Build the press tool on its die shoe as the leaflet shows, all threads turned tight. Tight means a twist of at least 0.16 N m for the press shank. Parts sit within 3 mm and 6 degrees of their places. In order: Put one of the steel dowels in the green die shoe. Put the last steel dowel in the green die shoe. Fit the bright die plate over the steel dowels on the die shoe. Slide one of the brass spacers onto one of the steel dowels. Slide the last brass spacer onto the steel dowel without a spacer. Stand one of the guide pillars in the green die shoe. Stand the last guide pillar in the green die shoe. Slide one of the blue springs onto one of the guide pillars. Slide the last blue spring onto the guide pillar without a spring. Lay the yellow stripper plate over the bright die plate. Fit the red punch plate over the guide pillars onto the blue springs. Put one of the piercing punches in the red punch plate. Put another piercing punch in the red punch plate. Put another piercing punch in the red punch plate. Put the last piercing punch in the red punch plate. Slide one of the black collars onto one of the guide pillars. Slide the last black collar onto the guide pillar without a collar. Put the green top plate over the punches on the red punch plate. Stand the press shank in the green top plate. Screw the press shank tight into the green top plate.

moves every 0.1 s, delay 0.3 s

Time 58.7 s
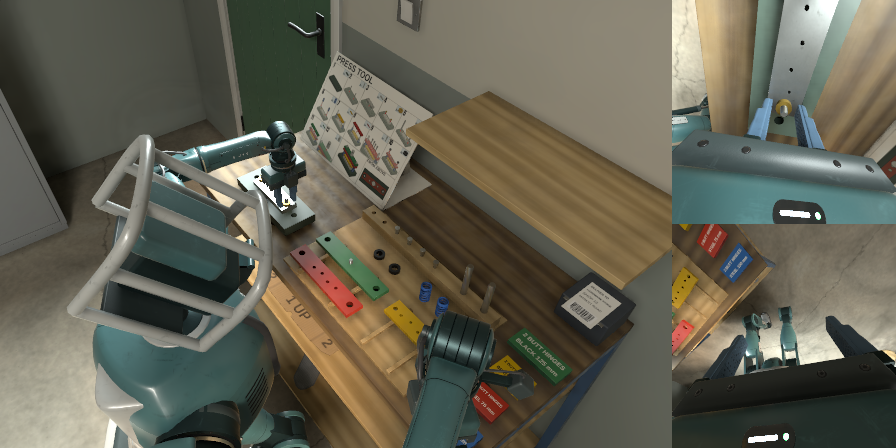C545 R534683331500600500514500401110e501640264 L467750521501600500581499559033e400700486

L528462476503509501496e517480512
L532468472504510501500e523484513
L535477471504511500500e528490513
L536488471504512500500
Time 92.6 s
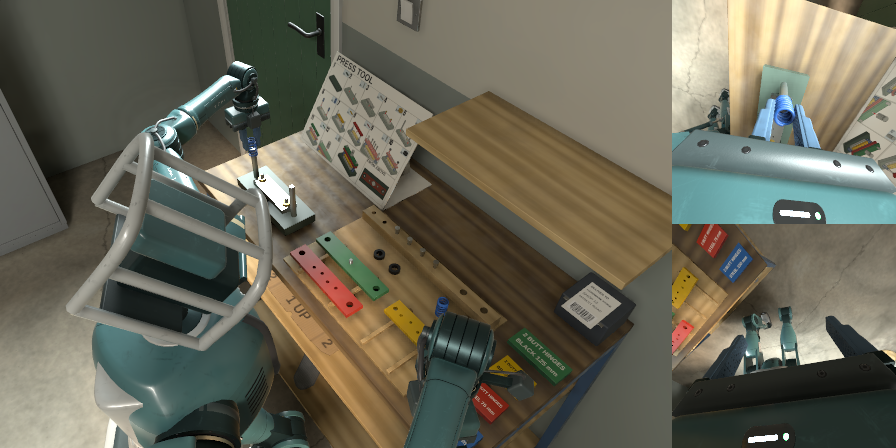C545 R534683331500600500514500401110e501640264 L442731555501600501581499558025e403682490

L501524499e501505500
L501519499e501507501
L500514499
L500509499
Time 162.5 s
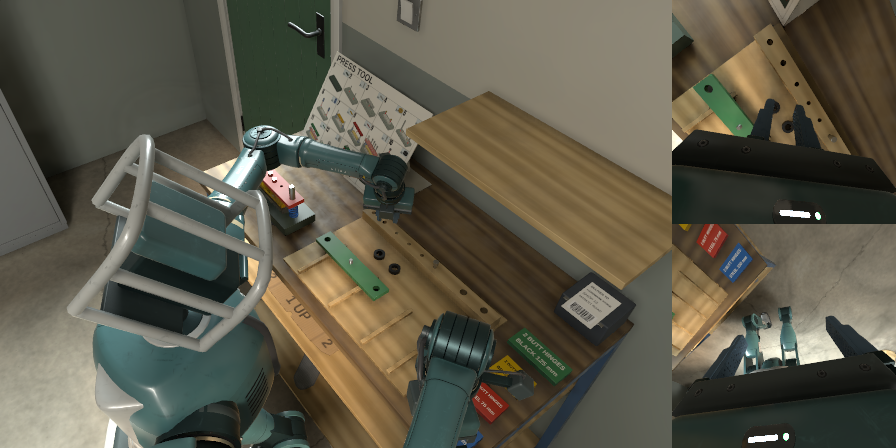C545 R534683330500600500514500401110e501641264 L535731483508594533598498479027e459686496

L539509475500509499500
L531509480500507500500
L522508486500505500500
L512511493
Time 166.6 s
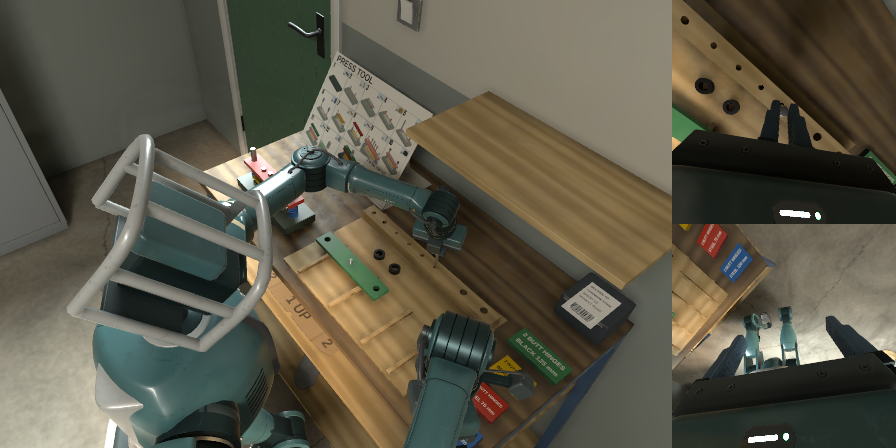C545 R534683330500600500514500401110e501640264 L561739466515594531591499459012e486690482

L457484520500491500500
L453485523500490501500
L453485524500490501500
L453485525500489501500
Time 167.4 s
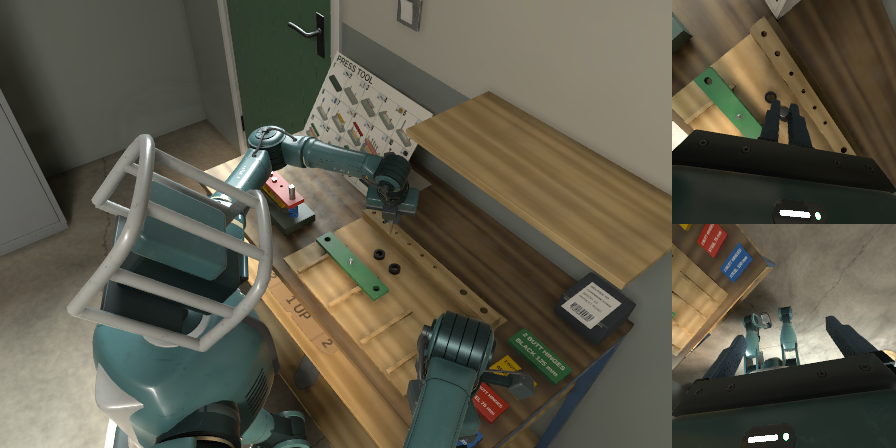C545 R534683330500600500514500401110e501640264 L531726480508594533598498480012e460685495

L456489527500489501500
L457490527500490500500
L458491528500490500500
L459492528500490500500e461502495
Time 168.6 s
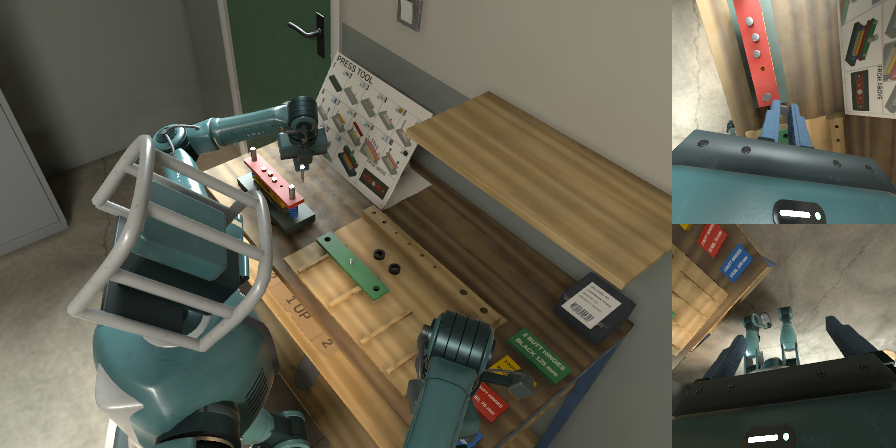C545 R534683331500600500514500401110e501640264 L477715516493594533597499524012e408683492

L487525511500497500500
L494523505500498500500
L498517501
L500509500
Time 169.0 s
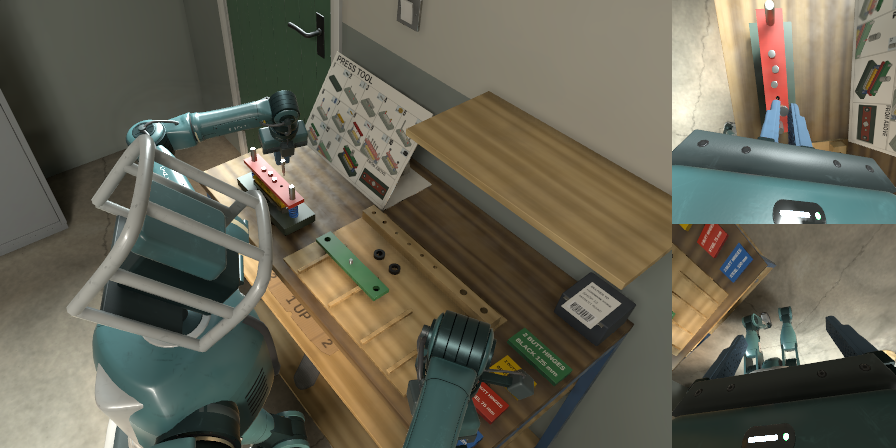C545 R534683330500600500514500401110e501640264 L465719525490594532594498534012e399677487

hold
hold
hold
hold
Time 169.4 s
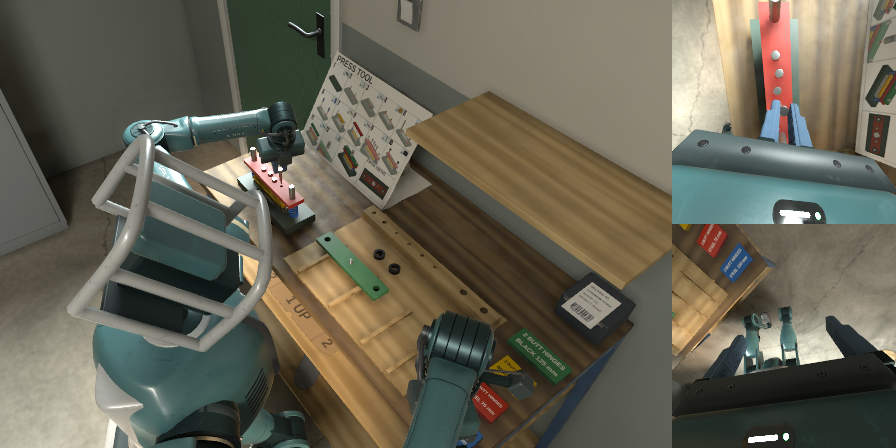C545 R534683330500600500514500401110e501640264 L463727527489594532593498536012e398676486

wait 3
L501500499
L501502499500500501500
L500504498
L499506499
L499509499
L500512500
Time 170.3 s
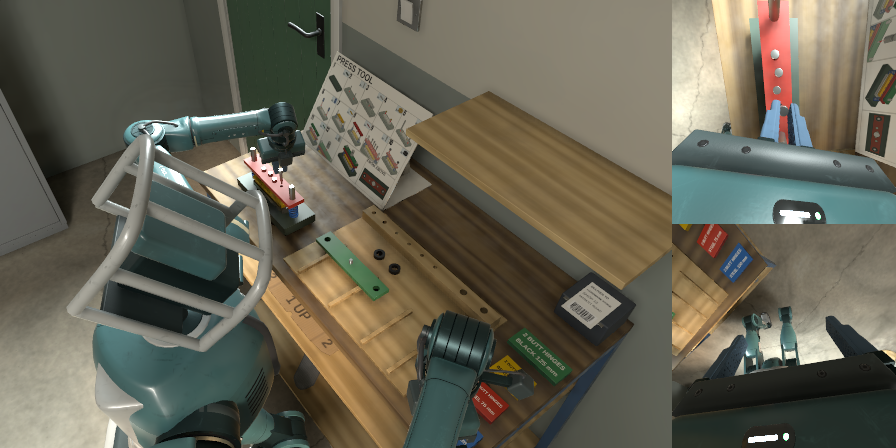C545 R534683330500600500514500401110e501640264 L464727527489594532593499536012e398676486

L500515500
L500517500
L500516500
L500514500e501504501
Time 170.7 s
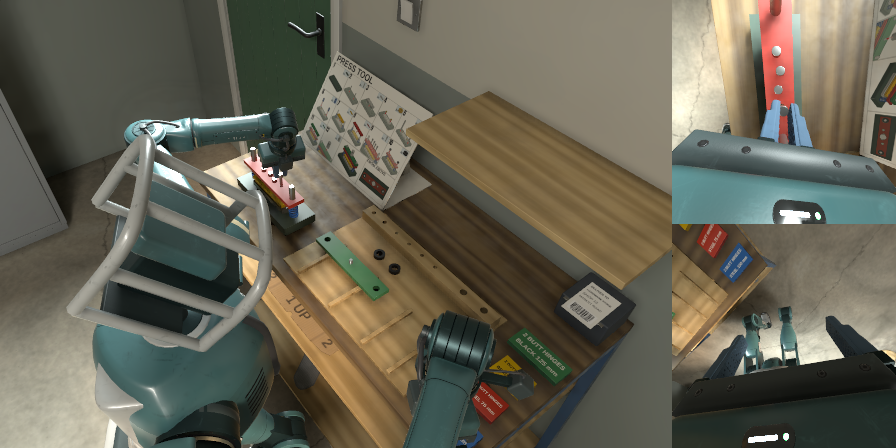C545 R534683330500600500514500401110e501640264 L463731526488594532593499536012e398676486

L500509500
L501504500
hold
L500501500
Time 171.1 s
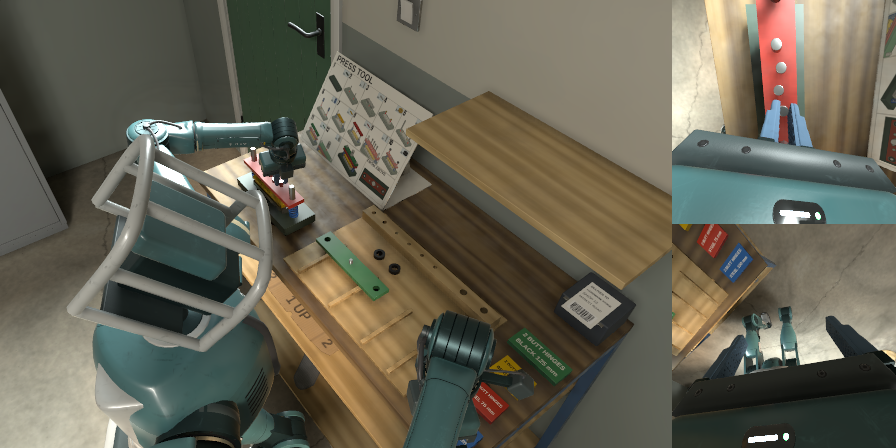C545 R534683330500600500514500401110e501640264 L463738526488594532593499536012e399677487

hold
hold
L500500500500500501510
hold
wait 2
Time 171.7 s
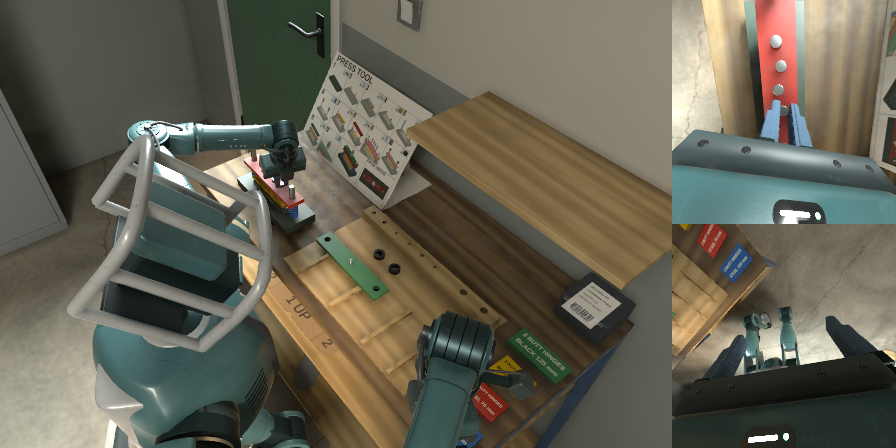C545 R534683330500600500514500401110e501640264 L464739526489594532593499536012e399677487

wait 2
L500498500
L500494500
L500489500
L500484499
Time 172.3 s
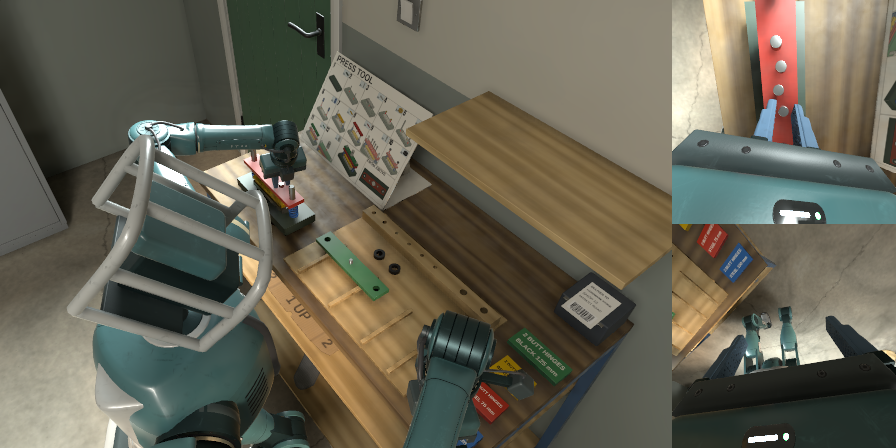C545 R534683330500600500514500401110e501640264 L464739526488594532593500536022e399677487

L503480497500499499500
L506479493499499499500
L512482487498498499500
L519485480497497498500
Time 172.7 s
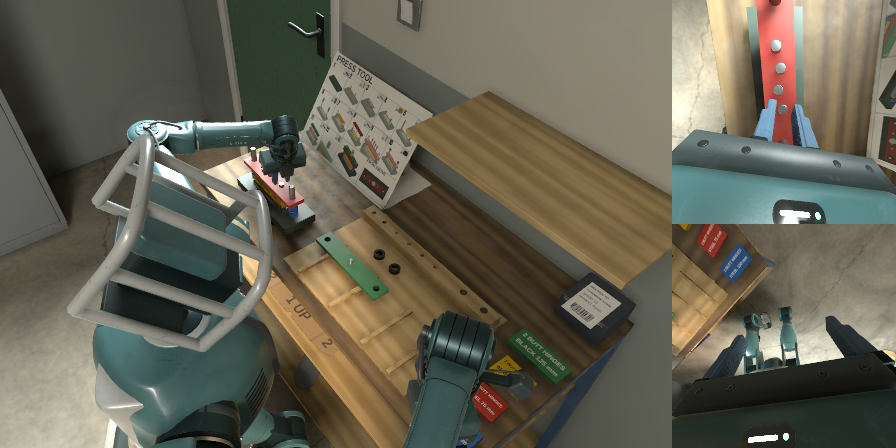C545 R534683331500600500514500401110e501640264 L464734526488594532593500536022e399677487

L526490474495497498520
L530496471495496498500e524509513
L533502469495495497500
L536506469494495497500
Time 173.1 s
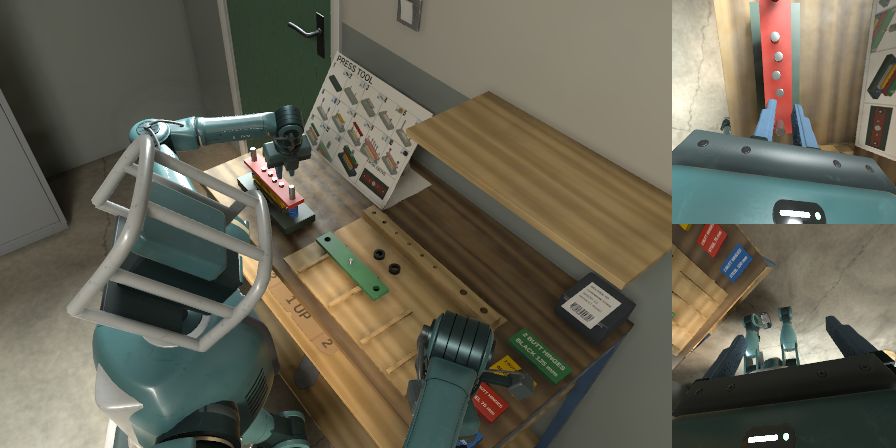C545 R534683330500600500514500401110e501640264 L469727521489595529592499538022e401677488

L537510470494496497500
L538514471494496497500
L539518472495495497500
L541521472495495497500
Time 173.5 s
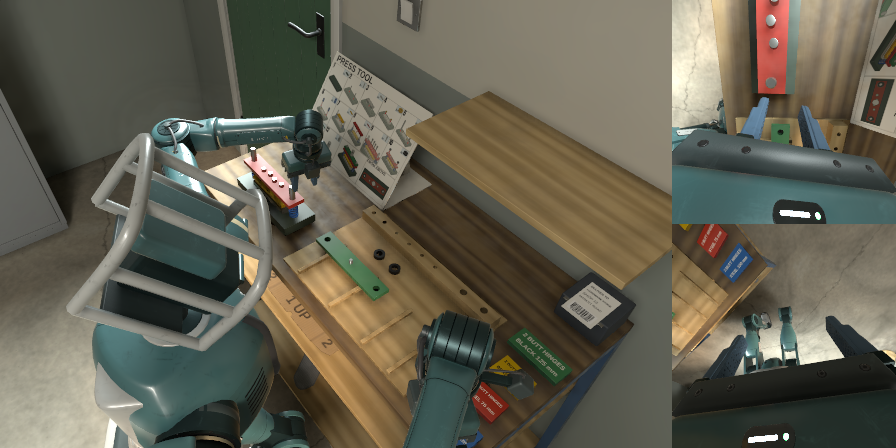C545 R534683331500600500514500401110e501640264 L482726508491597521590498544042e412680493

L542522473494496496500
L543523475494496496500
L544524477495496496500
L544524477495496497500
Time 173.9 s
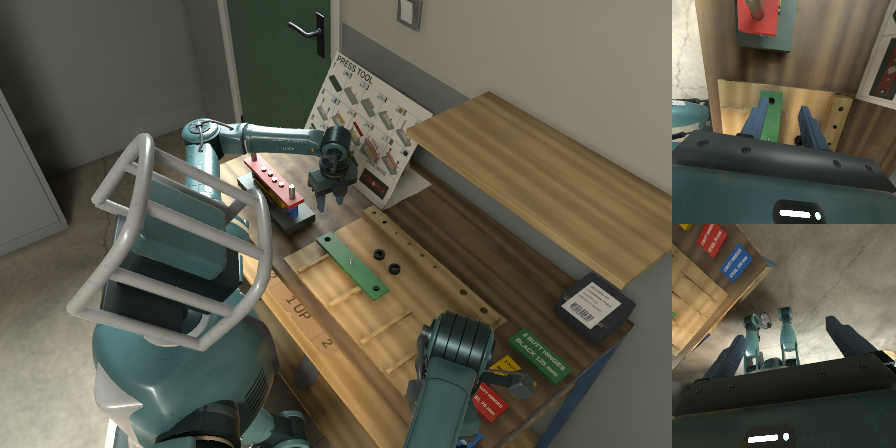C545 R534683330500600500514500401110e501640264 L499733496494599513586499550042e428683498

L540523480495496497500
L533521484496497497500
L524519490498498498500
L515516494499498499500
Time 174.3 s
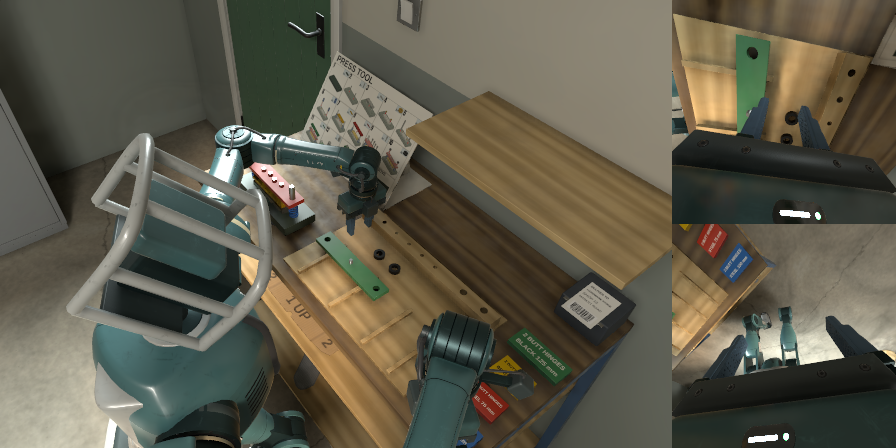C545 R534683330500600500514500401110e501640264 L517743486498600504583499555042e445689498

L507513497499499499500
L502509499
L500504501
hold
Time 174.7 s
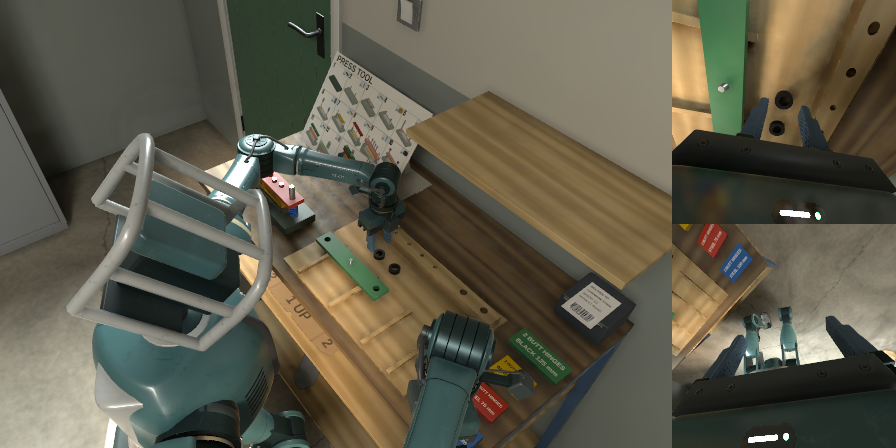C545 R534683330500600500514500401110e501640264 L528752481500600500581500559042e455693496

L500500500
hold
hold
L499502500
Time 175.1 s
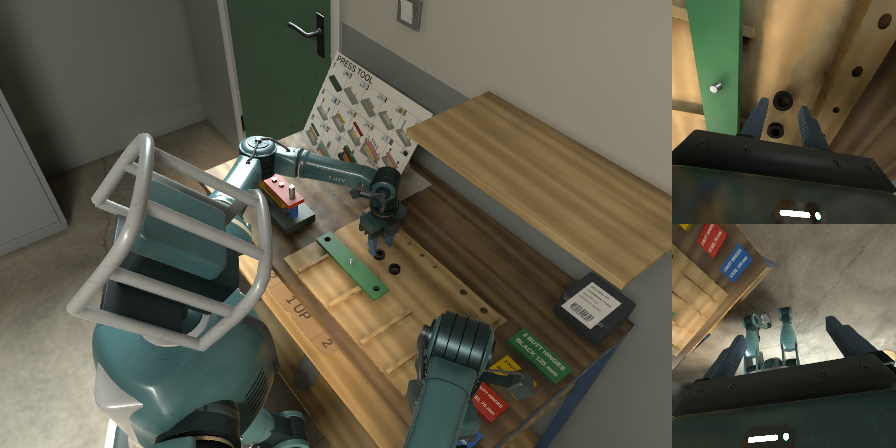C545 R534683330500600500514500401110e501640264 L529754481501600500581499559042e455694496

L499505500
L499510500
L499513500
L499513500
L500509500
L500505500
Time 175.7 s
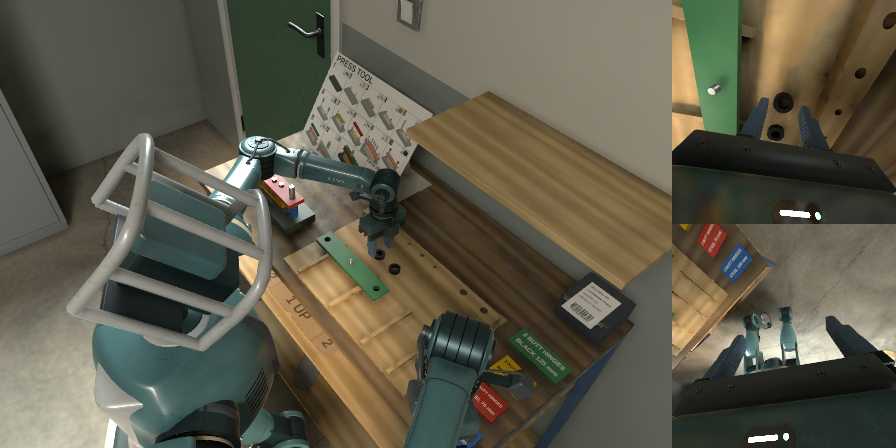C545 R534683330500600500514500401110e501640264 L529756481501600500581499559042e455694496

hold
hold
L500500499500500500475
hold
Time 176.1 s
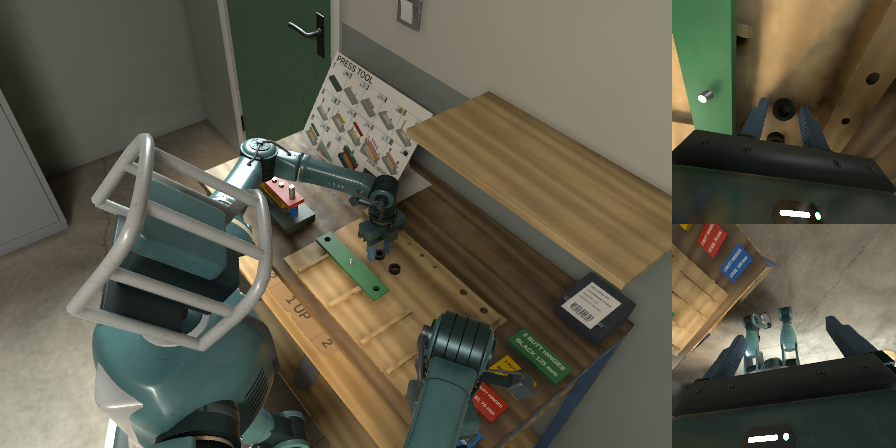C545 R534683330500600500514500401110e501640264 L529760481501600500581499559042e455695496

L500500500
hold
hold
hold
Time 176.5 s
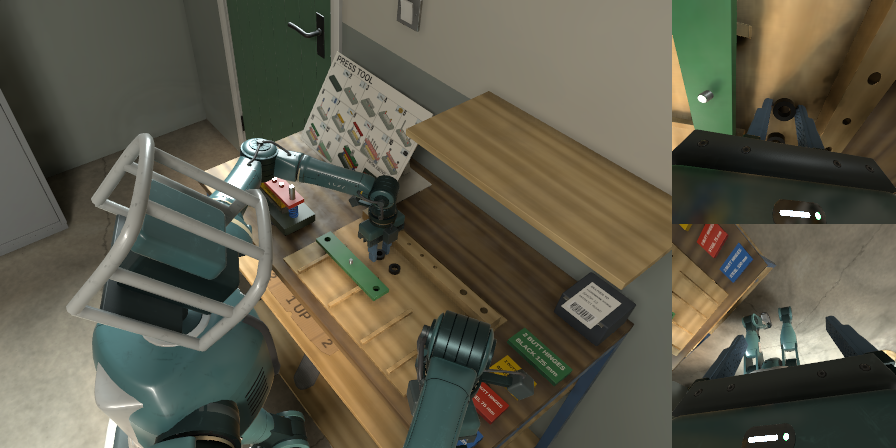C545 R534683330500600500514500401110e501640264 L529760480501600500581499559029e455695496

L500498500
L500495500
L500491500
L498489501
L494485505
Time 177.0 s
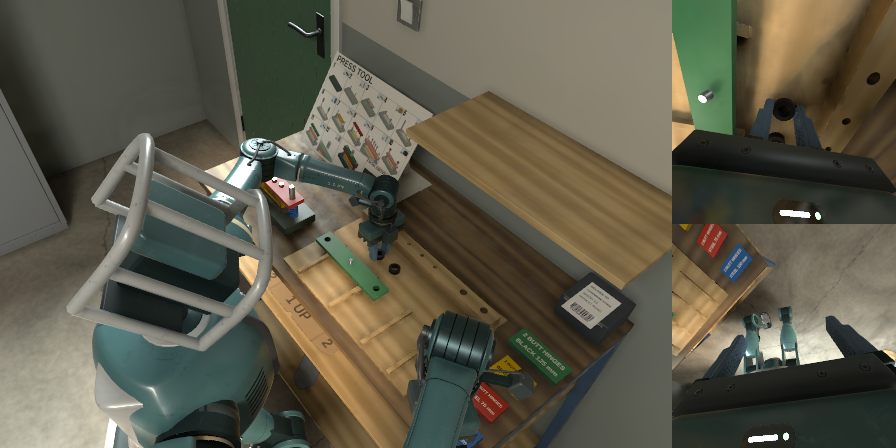C545 R534683331500600500514500401110e501640264 L529760481501600500581499559029e455695496

L489482510
L481479517
L474478522
L468476527
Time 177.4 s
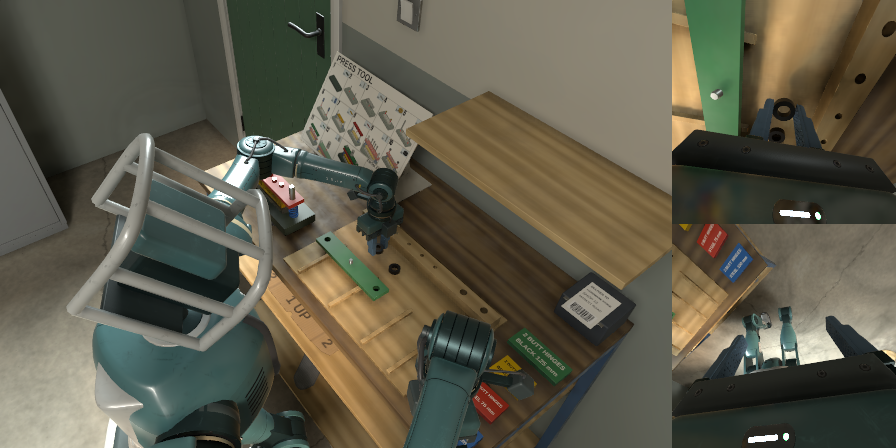C545 R534683330500600500514500401110e501640264 L527754482501600500581499559029e453694496

L466475530
L464475531
L463475532
L464475532e466491497
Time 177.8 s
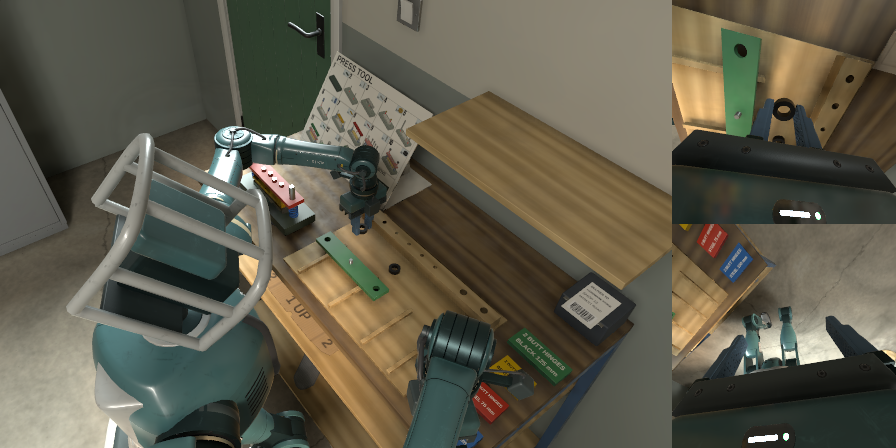C545 R534683331500600500514500401110e501640264 L515745492501600500581499559029e442688498

L464476532e468494495
L464478531
L464479531
L464482531
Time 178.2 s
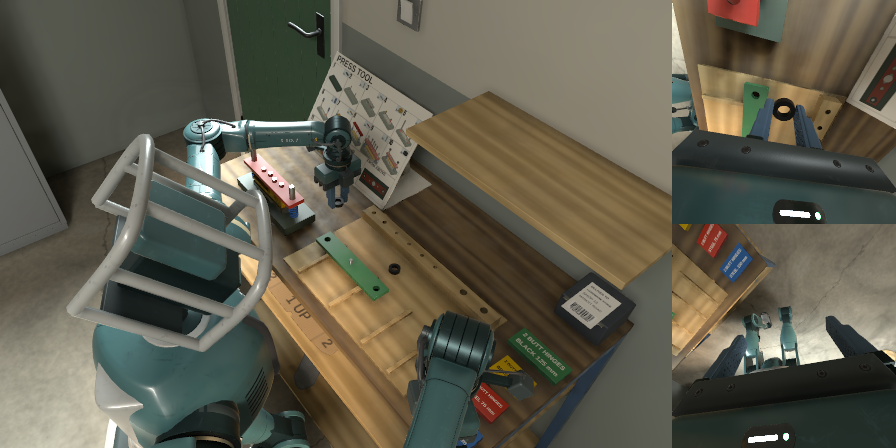C545 R534683330500600500514500401110e501640264 L500734505502600500581499559029e426683497

L464485532
L464488532
L464491532
L463495531
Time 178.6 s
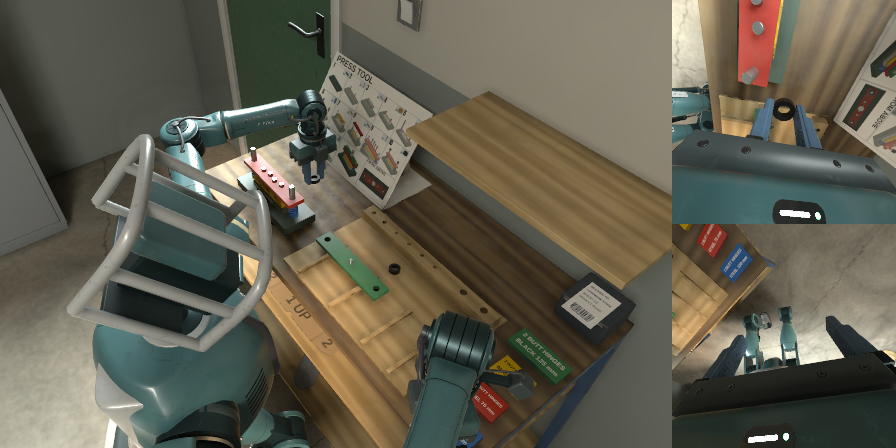C545 R534683330500600500514500401110e501640264 L485726518501600500581499559029e415680494

L463498531e487499494
L464501531e488501494
L464502532e492500496
L464502532e495498497
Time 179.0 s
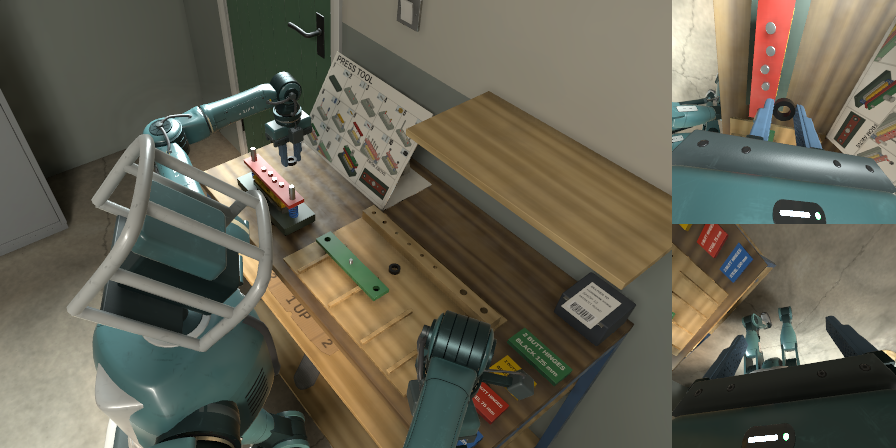C545 R534683330500600500514500401110e501640264 L469723531501600500581499559029e407678491

L465504530e497500498
L469505527
L474506523
L481506516
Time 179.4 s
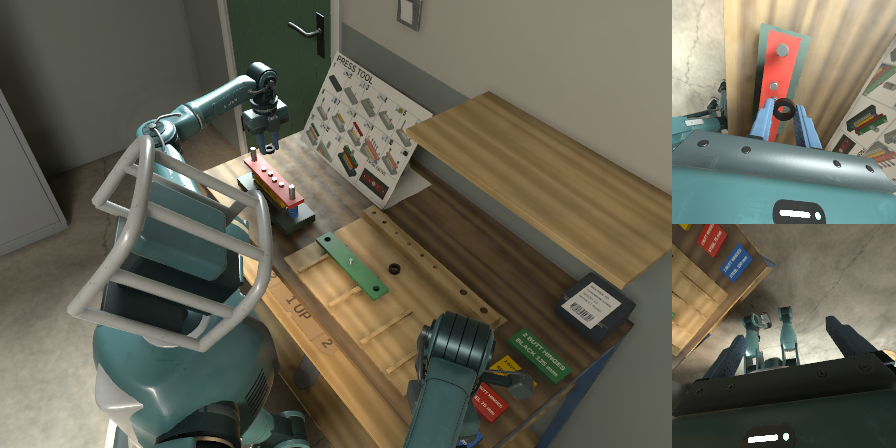C545 R534683330500600500514500401110e501641264 L454724545501600500581499559029e403678489

L488506510
L495504505
L499503502
hold
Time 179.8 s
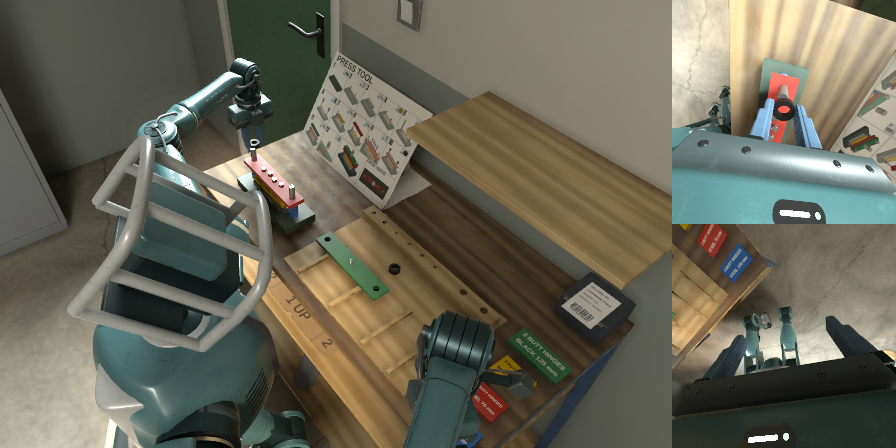C545 R534683331500600500514500401110e501641264 L444726553501600500581499559029e404678490

hold
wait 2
L499501499
L499503499
L499505499500500499500
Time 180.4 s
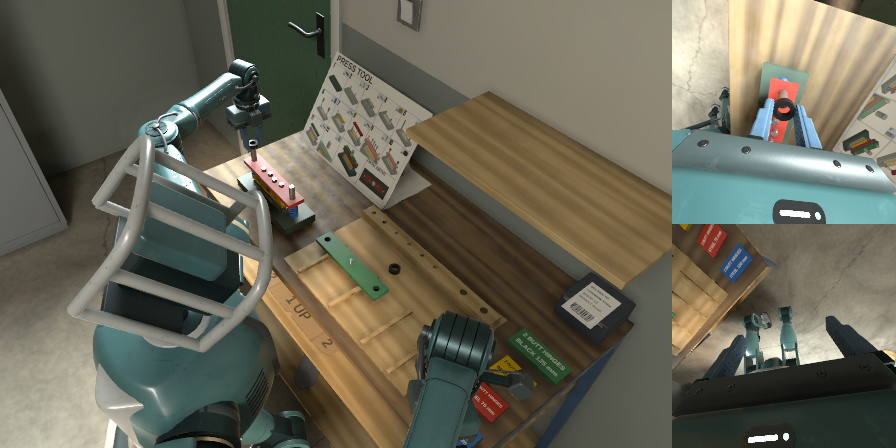C545 R534683330500600500514500401110e501641264 L443727554501600500581499559029e404678490

L500507500
L500509500
L500512500
L500514500
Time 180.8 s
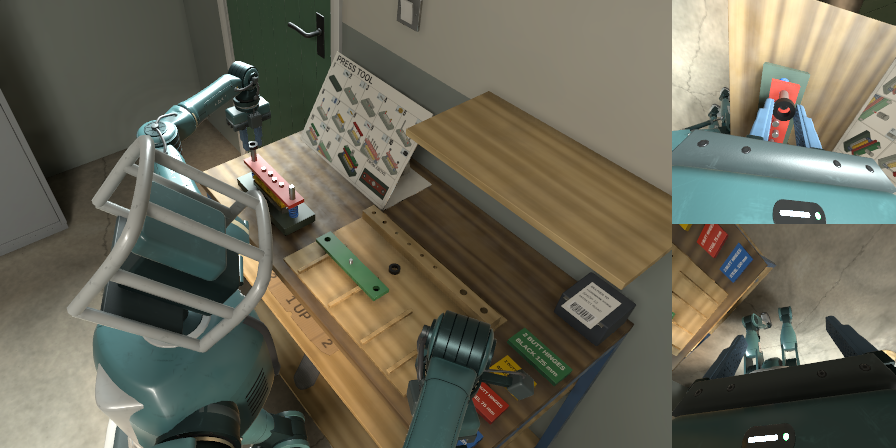C545 R534683330500600500514500401110e501641264 L443729554502600500581499559029e403679489

L500515500
L500515500
L500513500
L500510500
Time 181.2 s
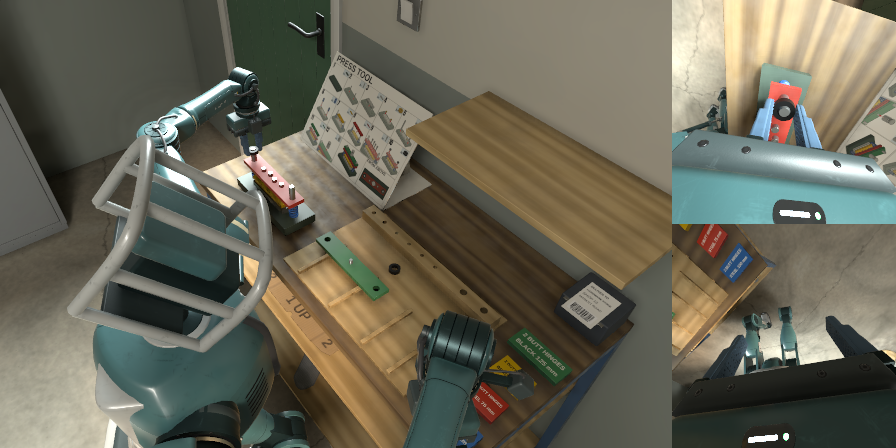C545 R534683330500600500514500401110e501641264 L443734554502600500581498559029e403679489

L500506500
L500503500
hold
hold
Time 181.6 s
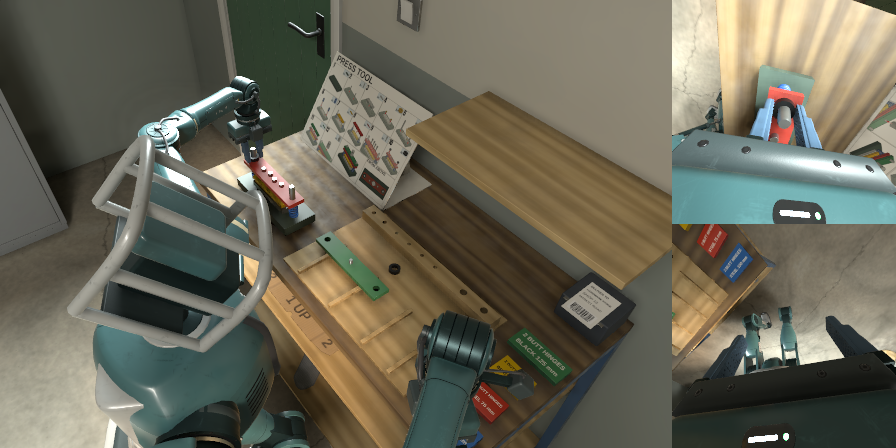C545 R534683331500600500514500401110e501641264 L443739554502600500581498559029e403680489

L500500500500500500512
hold
hold
hold
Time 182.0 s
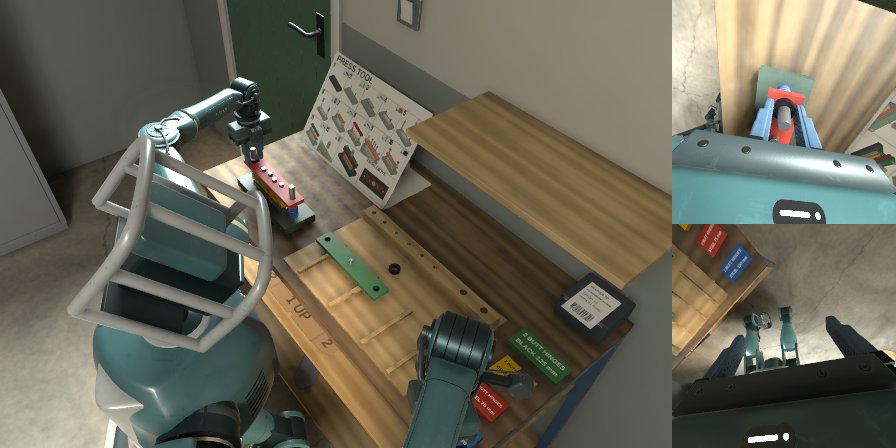C545 R534683330500600500514500401110e501641264 L443740554502600500581498559029e403680489

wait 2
L500498500
L501494499
L504487497e499501500
L509481493e499500500
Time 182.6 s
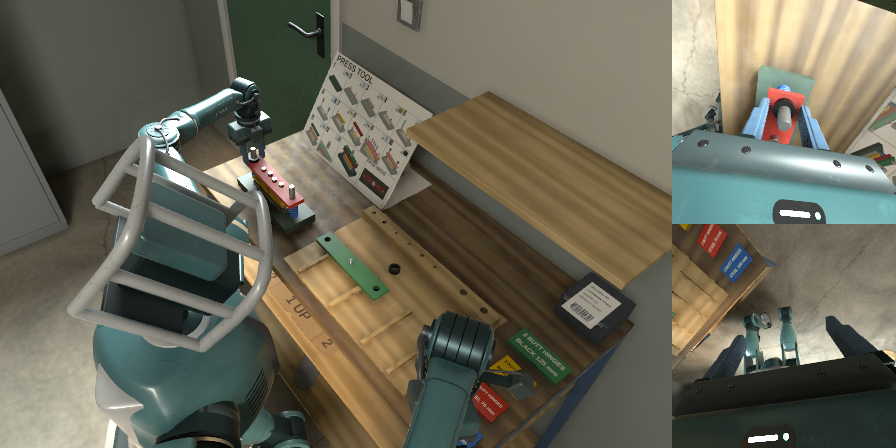C545 R534683330500600500514500401110e501641264 L443740554502600500581498559041e403680489

L516477486e497498498
L523476479
L529477473500500500503
L533481469
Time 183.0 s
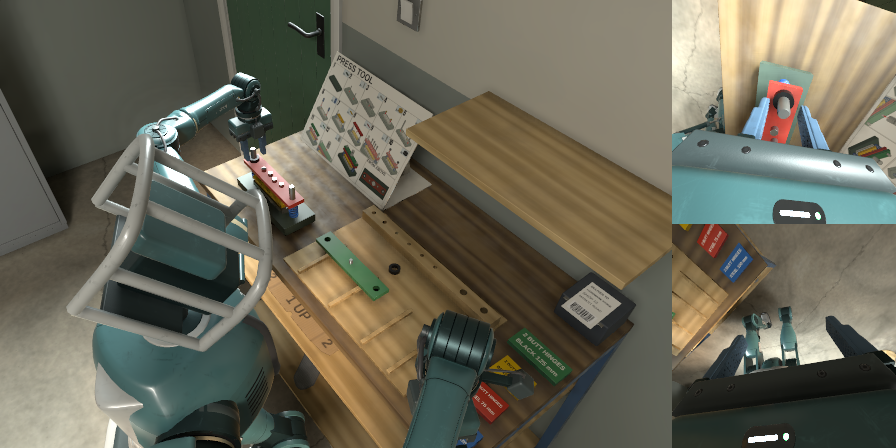C545 R534683331500600500514500401110e501640264 L444735553502600500581498559041e403680489

L536487467
L538493467
L538498466e511504506
L537500466e513506507
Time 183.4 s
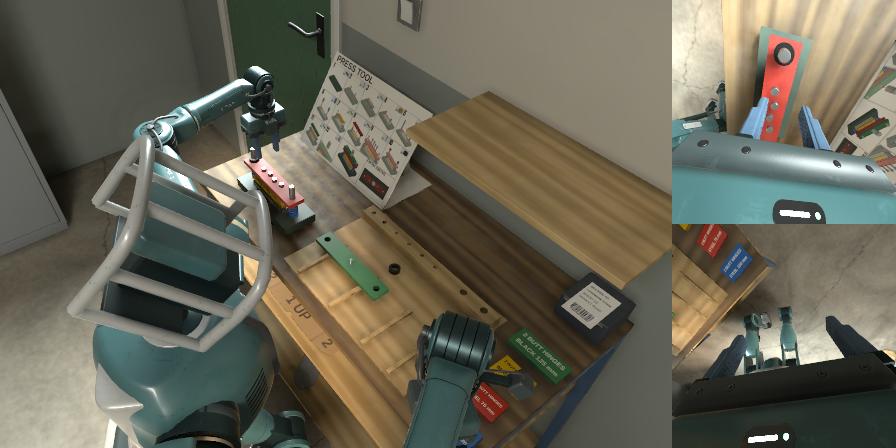C545 R534683330500600500514500401110e501640264 L456725542502600501581498559044e402678489

L537500467
L537501466
L537503466
L537505467
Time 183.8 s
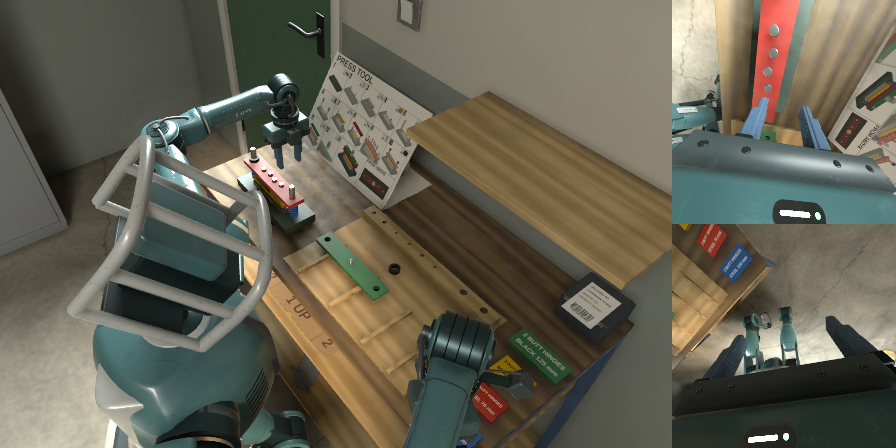C545 R534683330500600500514500401110e501640264 L472723528502600501581498559044e406679491

L537509467
L537513467
L537516466500500500500
L537518466
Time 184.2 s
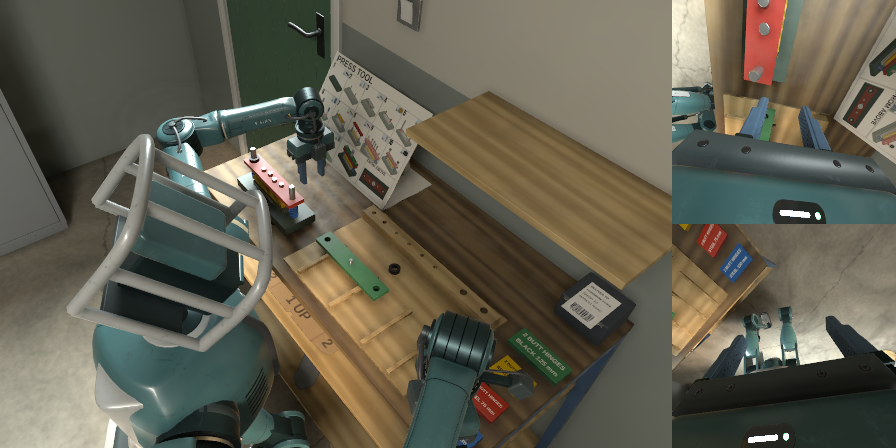C545 R534683330500600500514500401110e501640264 L487725513502600500581498559044e414680494

L537519467
L537521467
L537522466
L537523466
